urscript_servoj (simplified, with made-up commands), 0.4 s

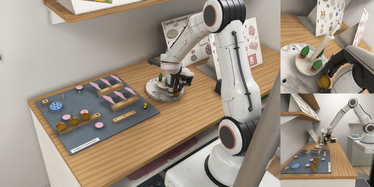R joints 15 29 115 -83 38 110, 595 -248 50, 3 -3 -100, 33 -94 4, 42, tips 21 34 177, 34 98 178, 9 98 178, -14 61 79, -31 59 72. Torso joints 585. Base. Camera -215 617 898, 63 -49 -60, -59 -80 4
servoj([0.2535, 0.5072, 2.0087, -1.4475, 0.6700, 1.9133])
rq_move(176)
set_thumb([0.021, 0.034, 0.177])
set_index([0.034, 0.098, 0.178])
set_middle([0.009, 0.098, 0.178])
set_ring([-0.014, 0.061, 0.079])
set_little([-0.031, 0.059, 0.072])
set_torso([0.585])
set_base([0.000, 0.000, 0.0000])

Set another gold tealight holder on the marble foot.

servoj([0.2362, 0.4053, 2.0264, -1.3418, 0.7038, 1.7654])
rq_move(153)
set_thumb([0.021, 0.028, 0.177])
set_index([0.034, 0.104, 0.178])
set_middle([0.009, 0.104, 0.178])
set_ring([-0.014, 0.057, 0.088])
set_little([-0.031, 0.056, 0.082])
set_base([0.000, 0.000, -0.0002])
